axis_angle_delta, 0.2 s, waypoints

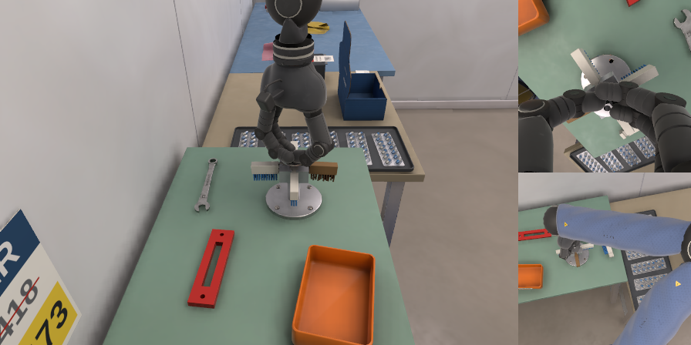R 571 -437 986, 0 0 -100, 55 -83 0, 0, tips 0 -10 159, 15 -2 156, -15 17 163. Base. Camera 767 70 1360, -20 -78 -59, -96 29 -5

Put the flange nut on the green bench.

position: 0.0 0.0 0.9; rotation: 0.13 -0.08 -0.99 0.3; thumb: 0.0 2.2 -1.7; index: 0.0 -1.1 -0.8; middle: 0.0 -2.9 -1.8
base: 0.0 0.0 0.0
